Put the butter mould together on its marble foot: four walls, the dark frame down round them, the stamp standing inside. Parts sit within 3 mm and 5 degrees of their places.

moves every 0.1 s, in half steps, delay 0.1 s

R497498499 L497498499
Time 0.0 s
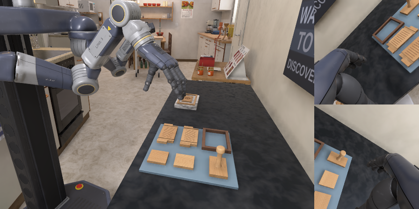C523 R504547391500600500591500458096t515488623i521606624m504606625r487607622l472604602e433551426 L503562490500600500409500542096t515512623i521394624m504394625r487393622l472396602e441563542

hold
R502494499501500497500
R508488503501500493500e505508488
R514482506499500489500e511514477
R520480512500500487500e511518472
R525478519501498484500e512520467
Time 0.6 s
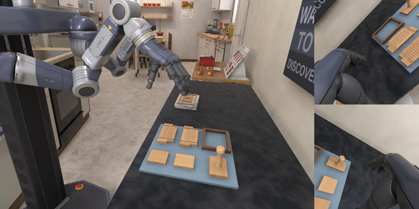C523 R507544392506600500591495458096t515488623i521606624m504606625r487607622l472604602e434552424 L503562489499600500409500542096t515512623i521394624m504394625r487393622l472396602e441563542

R527478522503496483500e513524460
R526484529503494483500e514526452
R526492538502494486500e512528449
R523506545503492489500e511528443
R518522549504490494500e508528440
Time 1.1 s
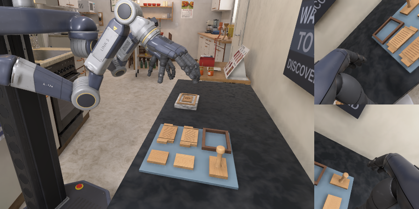C523 R516541400519598501591482462096t515488623i521606624m504606625r487607622l472604602e438558412 L503562489499600500409500542096t515512623i521394624m504394625r487393622l472396602e441563542

R513542552506488499500e505530439
R507560553507488505500e502528438
R498574548508490512500e498526438
R489586544508492516500e494524440
R481596537507494519500e492524444
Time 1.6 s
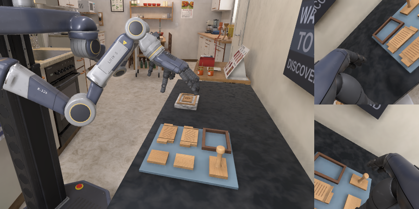C523 R519554413516598507594487470096t515488623i521606624m504606625r487607622l472604602e439566396 L503562489499600500409500542096t515512623i521394624m504394625r487393622l472396602e441563542

R474598529509496522500e492522448
R469596523509498522500e490518454
R466588517507500523500e489516461
R465576511506502521500e491512469
R470562506505502518500e491508473
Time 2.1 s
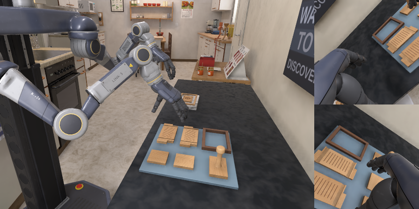C523 R510582422494599514595510472096t515488623i521606624m504606625r487607622l472604602e436572382 L503562489499600500409500542096t515512623i521394624m504394625r487393622l472396602e441563542

R475548504503502514500e493506481
R483530502503502510500e496504488
R491512500e499502494
hold
R497498499
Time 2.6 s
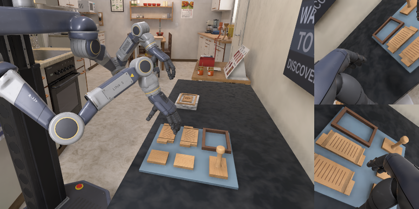C523 R505592423485597517594520471096t515488623i521606624m504606625r487607622l472604602e434573378 L503562489499600500409500542096t515512623i521394624m504394625r487393622l472396602e441563542

hold
hold
hold
R497498499
R495496498
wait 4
Li501500500r500508501l500501501
Li502500500m501500500r500538496l502520507
Li502500500m502500500r502563471l505552498
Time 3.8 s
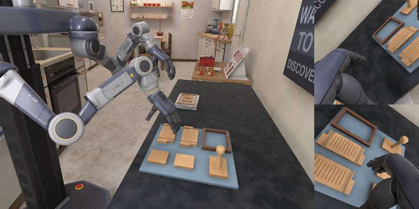C523 R505592423485597517594520471096t515488623i521606624m504606625r487607622l472604602e434574378 L503562489499600500409500542096t515512623i521394624m504394625r488395622l472396602e441563542

Lr502553450l507562471
Lr502526452l505541452
Lr501505473l502513464
Ll500501485
Ll501500498
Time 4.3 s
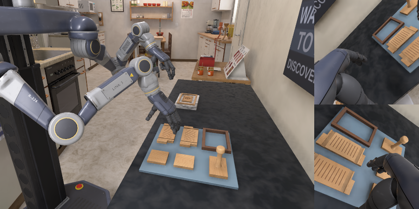C523 R505592423485597517594520471096t515488623i521606624m504606625r487607622l472604602e434574378 L503562490499600500409500542096t515512623i523394624m506394625r489460572l479462570e441563542

Lr500500498l501500498
Ri501500500r500492501l500499501 Ll501500498
Ri502500500m501500500r500462496l502480507
Ri502500500m502500500r502437471l505448498 Ll500500498
Rm502500500r502447450l507438471
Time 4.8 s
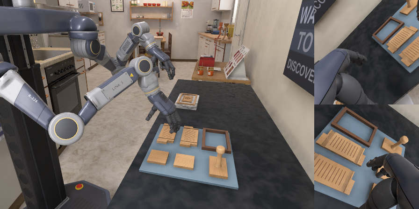C523 R505592423485597517594520471096t515488623i522605624m504606625r487581621l473592608e434574378 L503562489499600500409500542096t515512623i523394624m506394625r490460566l479462561e441563542

Rr502474452l505459452
Rr501496473l502486462 Ll500499499
Rl500500483
hold
R502504508496498497500t500508501i501492501m500492500r500500498l501501498 L509500495502498504500t500492501i501511501m500508500
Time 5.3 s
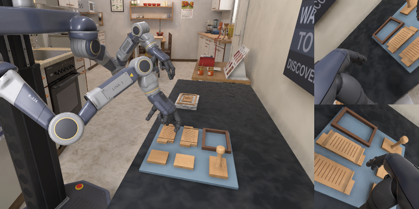C523 R505592423485597517594520471096t515488623i523606624m506606625r490540567l478538562e434574378 L503562489499600500409500542096t515512623i523394624m506394625r490460566l479461560e441563542

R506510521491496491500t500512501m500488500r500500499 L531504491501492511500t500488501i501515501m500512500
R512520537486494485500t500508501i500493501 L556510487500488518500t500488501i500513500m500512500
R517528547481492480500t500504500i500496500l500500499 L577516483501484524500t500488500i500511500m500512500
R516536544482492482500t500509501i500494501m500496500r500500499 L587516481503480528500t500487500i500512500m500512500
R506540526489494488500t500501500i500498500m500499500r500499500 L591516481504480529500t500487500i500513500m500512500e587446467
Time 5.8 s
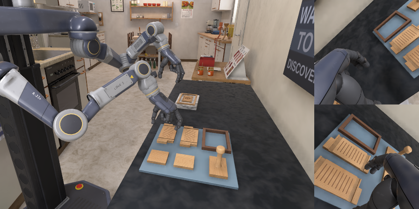C523 R508596430494600506596508474083t515498624i524596626m506595625r490540566l479539560e435573382 L515564487486599500407487534074t515498624i524411625m506408625r490460566l479461559e453557539

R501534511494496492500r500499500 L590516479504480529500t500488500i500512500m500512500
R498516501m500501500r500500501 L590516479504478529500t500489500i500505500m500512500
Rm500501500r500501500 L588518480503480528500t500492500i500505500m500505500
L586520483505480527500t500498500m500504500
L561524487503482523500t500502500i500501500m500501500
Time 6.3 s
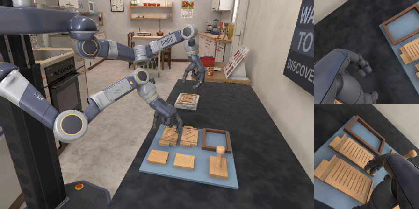C523 R510603433500600500597500476080t515499624i524594626m506594625r490540566l479539559e433575384 L541570481455589497411456514039t515480624i524427625m506426625r490460566l479461559e477543525

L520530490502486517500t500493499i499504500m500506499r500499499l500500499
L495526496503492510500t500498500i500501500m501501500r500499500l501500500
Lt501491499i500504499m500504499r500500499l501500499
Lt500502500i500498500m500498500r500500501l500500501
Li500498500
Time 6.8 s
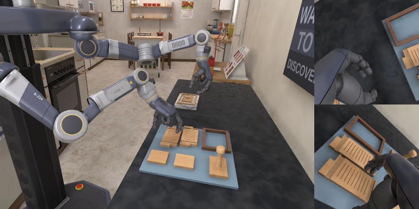C523 R510603433500600500597500476080t515499624i524594626m506594625r490540566l479539559e433575384 L546575479445583494416445506029t515475624i524431625m506430625r490460565l479461559e484540515

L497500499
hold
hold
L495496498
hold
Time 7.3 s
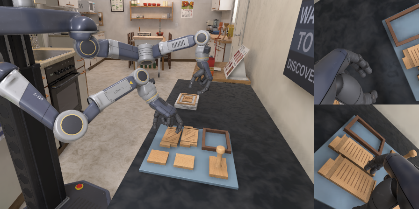C523 R510603433500600500597500476080t515499624i524594626m506594625r490540566l479539559e433575383 L546575479445584494416446505035t515478624i523428625m506428625r490460566l478461560e484541516

hold
hold
R499498476503502505500
R502498452505504513500
R505500435505506518500
R504502433505504518500
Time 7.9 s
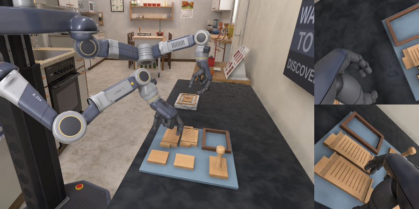C523 R510603428495600501597505475080t515499624i524594626m506594625r490540566l479539559e433575381 L546575479445584494416446506035t515478624i523428625m506428625r490460566l478461560e484541516

R502514452505502513500
R501524475502502508500 L496498500
R497530490
R495528496
R486516503
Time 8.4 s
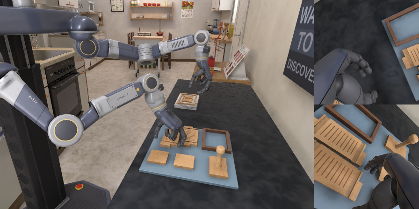C523 R511608418484599504595516473080t515499624i524594626m506594625r490540566l479539559e432576378 L546575479445584494416446506035t515478624i523428625m506428625r490460566l478461560e484541516

R476504506
R471500508e489510492
R472496507
R484482504
R495470498
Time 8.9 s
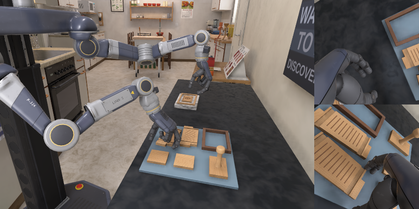C523 R506610419485599504595516473080t515499624i524595626m506594625r490540566l479539559e429579377 L545575479445584494416446506035t515478624i523428625m506428625r490460566l478461560e484541516

R501464497
R503468501
R503480510497504495500
R504492521496510488500
R506496530495514487500
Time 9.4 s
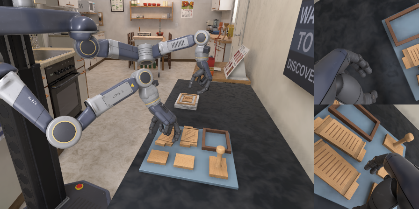C523 R506603420486599504595514471080t515499624i524595626m506594625r490540566l479539559e432576377 L546575479445584494416446506035t515478624i523428625m506428625r490460566l478461560e484541516

R508498534495516485500
R509498531495514485500
R506498524496510488500
R501498511
hold
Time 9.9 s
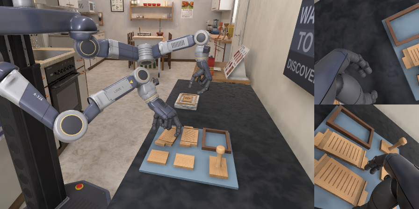C523 R509602428499600500591501459080t515499624i524594626m506594625r490540566l479539559e433575384 L546575479445584494416446506035t515478624i523428625m506428625r490460566l478461560e484541516

R497498499499500498500
hold
hold
R497514499
R497528499
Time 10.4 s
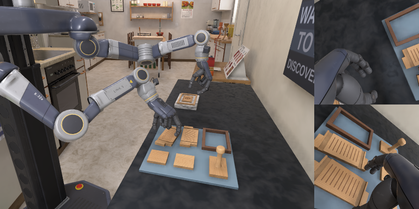C523 R509602429500600500591500459080t515499624i524594626m506594625r490540566l479539559e433575384 L546575479445584494416446506035t515478624i523428625m506428625r490460566l478461560e484541516

R498534501
R498532501
R498530501
R497528499
R497516499
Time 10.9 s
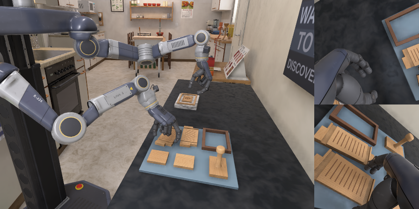C523 R509611429500600500591500459080t515499624i524594626m506594625r490540566l479539559e431578384 L546575479445584494416446506035t515478624i523428625m506428625r490460566l478461560e484541516

hold
hold
R498502501t500508500i500493500m500491500
Rt500512500i500489500m500488500
Rt500512500i500489500m500488500
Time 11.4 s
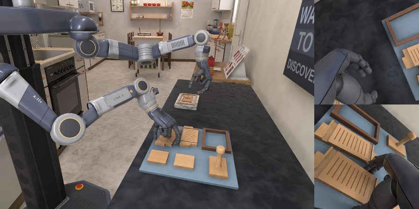C523 R510613429501600499591499459073t515502624i524591626m506591625r490540566l479539559e430578385 L545575479445584494416446506035t515478624i523428625m506428625r490460566l478461560e484541516

Rt500512500i500489500m500488500
Rt500506500i500499500m500498500
Rt501521499i499492500m500492499r500500498l500500498
Rt502535495i499486499m500486497r500500497l501500497
Rt503538493i498483498m500483496
Rt503538493i499481498m500481496r500500497l501501497
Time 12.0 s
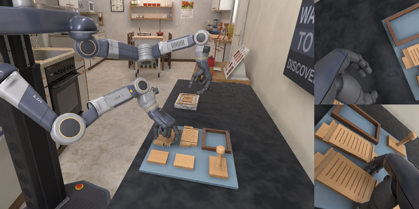C523 R509613429500600500591499459062t515508625i524585626m506585625r490540564l479539557e430578385 L545575479445584494416446506035t515478624i523428625m506428625r490460566l478461560e484541516

R497498499r500500497
R497478499500498496500t503538492l500500498
R498452501497496490500r500500497l500500498e509490491
R504438512494492480500
R512440528493488472500r500501497l500501498
